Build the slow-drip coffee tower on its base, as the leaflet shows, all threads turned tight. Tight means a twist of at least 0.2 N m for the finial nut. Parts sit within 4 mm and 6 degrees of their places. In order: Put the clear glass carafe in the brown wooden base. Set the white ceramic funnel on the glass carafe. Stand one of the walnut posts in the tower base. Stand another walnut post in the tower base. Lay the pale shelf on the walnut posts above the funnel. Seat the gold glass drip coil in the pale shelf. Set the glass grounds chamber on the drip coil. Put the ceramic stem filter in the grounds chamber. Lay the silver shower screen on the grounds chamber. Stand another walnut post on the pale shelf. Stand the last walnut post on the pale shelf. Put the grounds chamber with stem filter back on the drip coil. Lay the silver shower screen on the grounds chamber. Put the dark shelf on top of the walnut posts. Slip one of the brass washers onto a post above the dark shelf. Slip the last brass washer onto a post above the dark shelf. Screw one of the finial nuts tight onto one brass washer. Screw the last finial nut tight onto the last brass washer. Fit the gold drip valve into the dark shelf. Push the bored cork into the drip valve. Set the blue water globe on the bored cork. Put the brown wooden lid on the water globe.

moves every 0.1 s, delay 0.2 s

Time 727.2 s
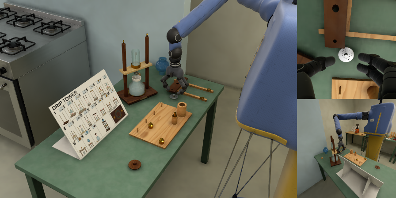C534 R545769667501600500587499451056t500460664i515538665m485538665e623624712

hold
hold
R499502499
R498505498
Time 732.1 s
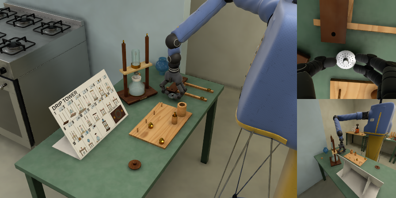C534 R542773663499600500587501451042t500464659i515530660m485529660e619629711

R483451485500510499500e489477498
R481451486500512499500
R479451487500514499500
R478452488500515499500
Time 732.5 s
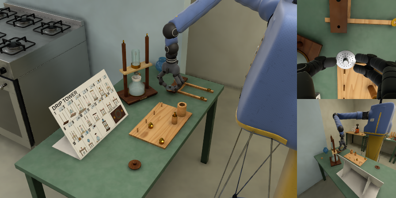C534 R537754657499600500583501444042t500464659i515530660m485529660e616619711

R476452490500516499500e486477495
R475452492500517499500e484476493
R474453494500517499500e485478493
R473453496500517500500e484479491
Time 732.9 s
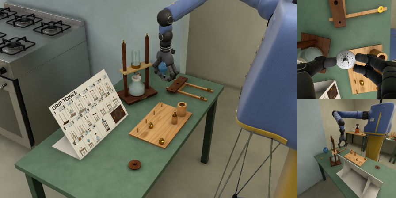C534 R527734653500600500569500428042t500464659i515530660m485529660e610610708

R473453499501518500500e485476491
R473455502501517499500e483462487
R473457504500516499500e483448482
R471457509500516500500e485444479
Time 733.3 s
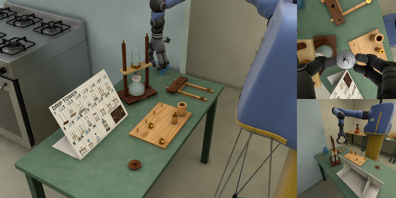C534 R516714651500600500548500412042t500464659i515530660m485529660e604599705

R469459515501516500500e486460482
R468466523501516500500e487481488
R467476530500515500500e486494491
R468492534500513500500e484504493
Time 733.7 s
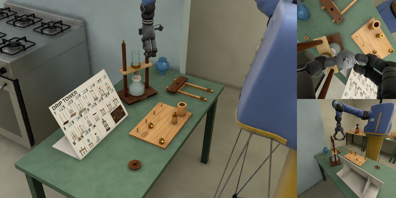C534 R503697655500600500525500403042t500464659i515530660m485529660e597578697

R471506533501511500500e482511494
R480515524501508500500e485513496
R489516514501506501500
R497510505
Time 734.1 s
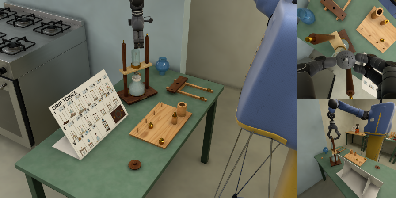C534 R490693670501600499506499400042t500464659i515530660m485529660e591578693

R500502500
hold
hold
hold
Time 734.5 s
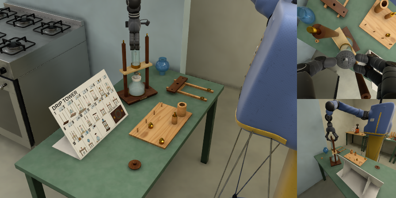C534 R486698674500600499500499400042t500464659i515530660m485529660e589580693

R500500499501500501500
R500501499
R501501498500500502500
R501502498500500502500
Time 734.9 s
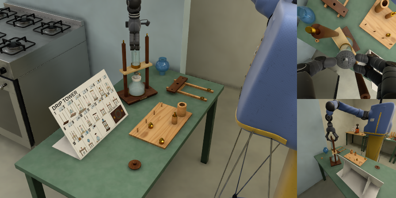C534 R486698674500600500500500400042t500464659i515530660m485529660e589581693

R501503498500500502500
R500504498
R500504499
R500504499
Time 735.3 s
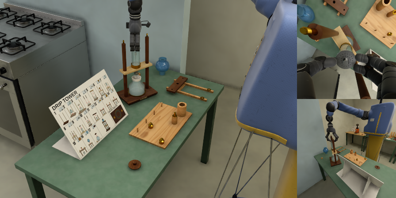C534 R486699674497600500500500400042t500464659i515530660m485529660e591582694

R501504498
R501503498
R501503499
R501503499
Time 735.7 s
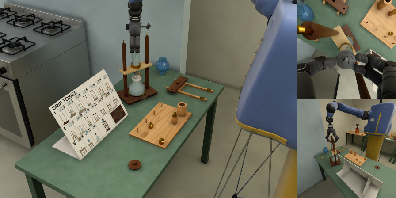C534 R486702674497600500500500400042t500464659i515530660m485529660e590583695

R500498499t500503499m500498499
R500498498
hold
hold
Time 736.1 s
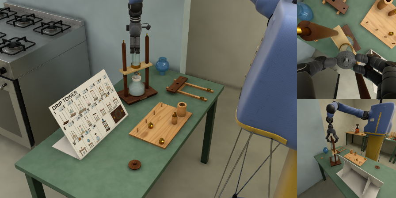C534 R486703674497600500500500400041t500465659i515529660m485528660e590584695

hold
hold
Rt500502500i500497499
Rt500499503i500500503m500502503
Rt500488512i500515513m500516513
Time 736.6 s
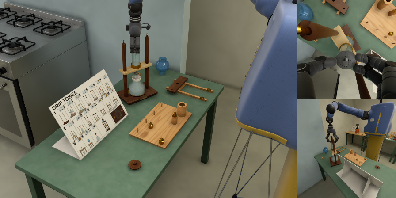C534 R486703674497600500500500400041t500465659i515529660m485528660e590584695

R501499499t500466520i500539520m500540520
Rt500453516i500552516m500553515
Rt500461507i500546505m500546505
Ri500526499
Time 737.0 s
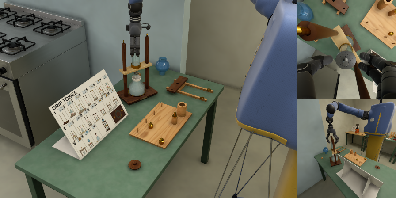C534 R486703674497600500500500400087t500444675i515554677m485553677e590584695

Rt500488498i500511498m500511498
Rm500504499
Rt500496499
Rm500499500
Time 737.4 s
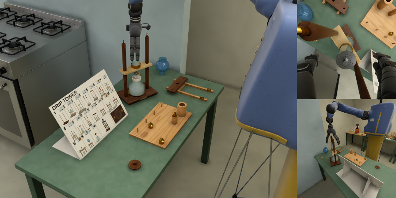C534 R486703674497600500500500400152t500411678i515590678m485589678e590584695

R500492498t500509500i500491500m500491500
R500482498t500511500i500488500m500488500
R502470499500499500500t500511499i500489499m500489499
R504462501500497500500t500508499i500490499m500489499
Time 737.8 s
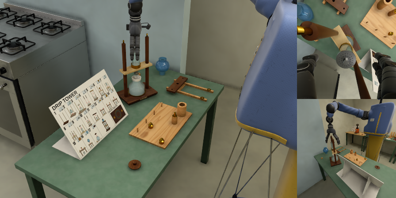C534 R486701674497600500500500400149t500414678i515585679m485585679e590584695

R509457506500495500500t500507500i500489500m500489500e512478499
R517455512500493500500t500506500i500488500m500488500
R527461518500491499500t500506500i500488500m500487500e527472502
R537471522500490499500t500507500i500488500m500489500e533472503
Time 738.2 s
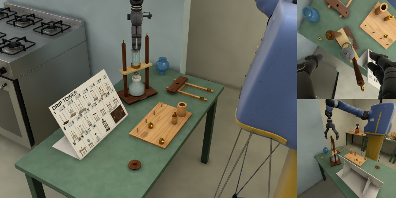C534 R489685676496600500506500400123t500425677i515571678m485570678e595576695

R542486521501489499500t500507500i500495500m500495500e537485509
R545503518500488499500t500508500i500495500m500496500e538502515
R543520514500488499500t500509500m500498500e534511516
R539531510500488499500t500499500m500497500
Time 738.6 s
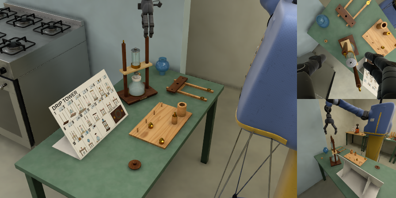C534 R505676685497600500521501402104t500433677i515560678m485559678e610565698

R535537505500487499500t500501500i500495500m500495500e524527517
R533541504501487499500t500503499i500499500m500499500
R530542504501487499500t500504500i500498500m500499500
R528544503500486499500t500504500i500502500m500502500
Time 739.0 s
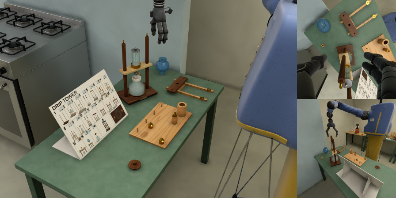C534 R521690690498600499539500408097t500436677i515556678m485555678e624572705

R526544503500486500500
R526545504500487500500
R525546504500487500500
R524546504500486500500
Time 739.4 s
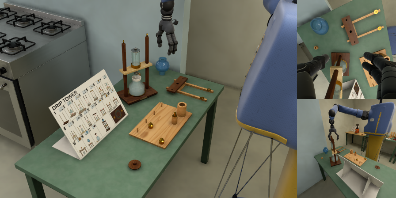C534 R532710692499600500557500418093t500441677i515557678m485556678e632583710

R523545504501487500500
R522546505501488500500
R521547505500488500500e508522505
R520547506500488500500e505522504
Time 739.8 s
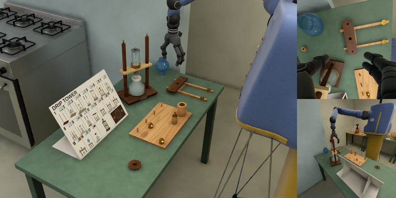C534 R542730694500600500572500431093t500441677i515557678m485557678e636593713

R518547506501490501500e502522503
R516547504501491501500
R512540503500492501500
R507530502500495500500e504529503
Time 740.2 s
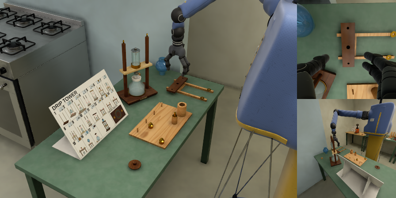C534 R550751697500600500583500444093t500441677i515557678m485557678e637602714

R503518500
R502507499501499501500
hold
hold
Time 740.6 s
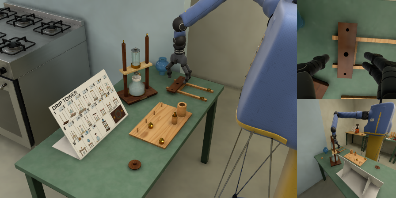C534 R553763698500600500586500449093t500441677i515557678m485557678e637612715

R500499498i500499500m500499500
R500503499499500500500t500504500i500495500m500495500e499508500
R500507499
R500512499t500504500i500495500m500495500e502520501
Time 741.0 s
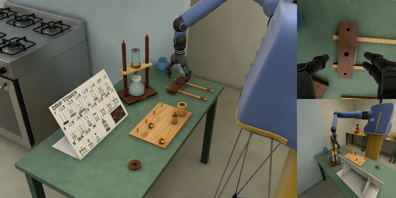C534 R553764698500600501586501450093t500441677i515557678m485557678e638612715

R500514498t500503500i500495500m500495500e503526501
R501515498t500504500i500495500m500495500
R501512499t500504500i500495500m500495500e502518500
R500508499t500504500i500495500m500495500
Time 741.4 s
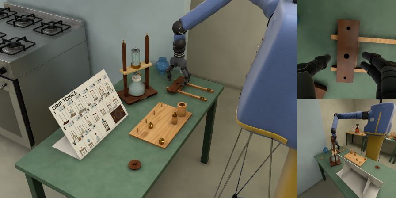C534 R552770698500600500586500450083t500446677i515551678m485550678e639619715

R501506499t500505500i500495500m500495500
R500501499500500500500t500505500i500495500m500495500
Rt500505500i500495500m500495500
Rt500505500i500495500m500495500
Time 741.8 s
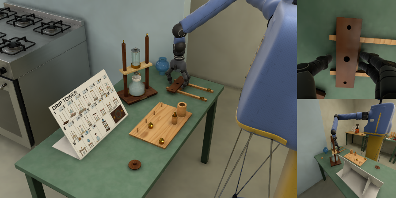C534 R552774698500600500586500450072t500451677i515545678m485545678e639623715

Rt500505500i500495500m500495500
Rt500505500i500495500m500495500
Rt500505500i500495500m500495500
Rt500505500i500495500m500495500
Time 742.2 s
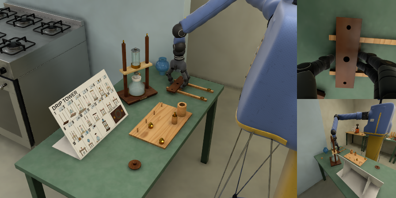C534 R553774698500600500586500450060t500457677i515540678m485539678e639624715

Rt500501500i500495500m500500501
Rt500507498i500495499m500495499
Rt500515496i500490497m500489497
Rt500522494i500485496m500484496
Rt500520495
Rt500521495i500484497m500484497
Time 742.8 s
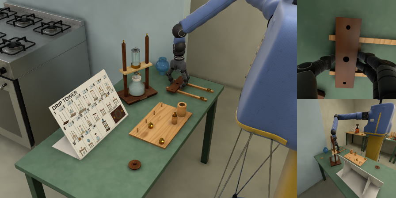C534 R553774698500600500586500450053t500461676i515536678m485536678e639624715

Rt500520495
R500496499m500484496
R500487499
R500475497
R497463492500501500500
R492455486
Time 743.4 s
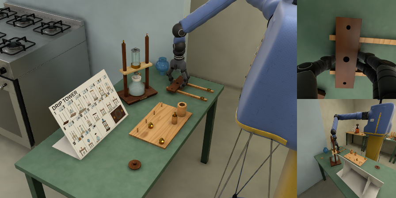C534 R552772698500600500586500450052t500461676i515536678m485536678e639623715

R486452478500503500500e494480499
R482453472500504499500
R478456468500505499500
R477458466500505499500
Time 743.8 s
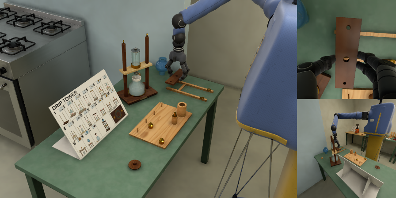C534 R549755693499600500585501448052t500461676i515536678m485536678e641616716

R476459466500506499500
R474460466500506499500e471482494
R474460467500506499500e469480492
R472458468500507500500
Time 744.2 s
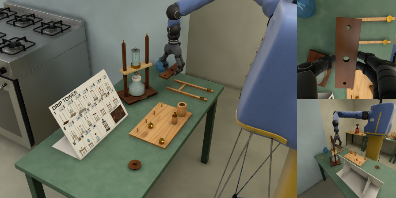C534 R540737679499600500581500441052t500461676i515536678m485536678e633608714

R472458471500507500500
R470457475500507500500
R469455481500507499500e471477488
R469454485500507499500e472467485
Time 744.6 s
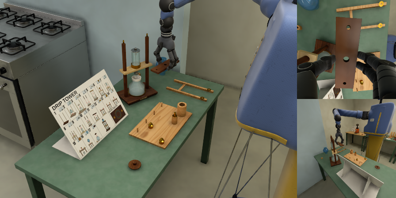C534 R530722668499600500575501434052t500461676i515536678m485536678e620600710

R469453489500506500500e475453481
R470453494500506500500e479450479
R470452500500505500500e481454478
R469453504500505500500e482458477
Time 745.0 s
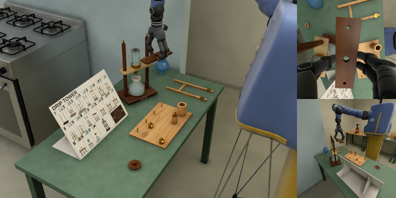C534 R515701660500600500567500426052t500461676i515536678m485536678e609585704

R469454506500505500500e483468480
R470457507501505500500e483479483
R475469507e484487486
R481481505500502500500e487487487
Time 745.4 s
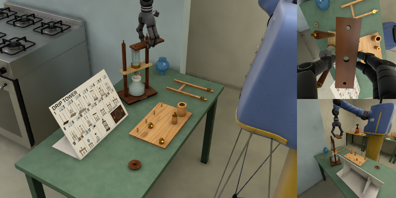C534 R502682662500600500561500421052t500461676i515536678m485536678e601567694

R491490502e492492492
R498495499e497497497
R501498498501500501500e498502500
hold
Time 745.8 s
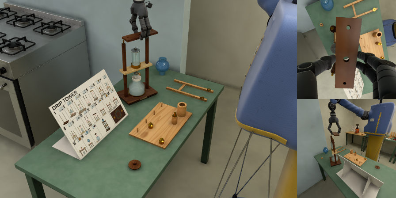C534 R493673664501600499558499419052t500461676i515536678m485536678e596560689

hold
R496500503
R493500508
R491501512
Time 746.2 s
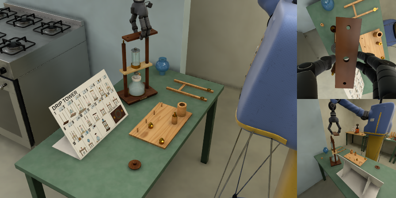C534 R493673664500600500558500419052t500461676i515536678m485536678e596560689

R491501512
R491501512
R491501512
R494504508500500500500
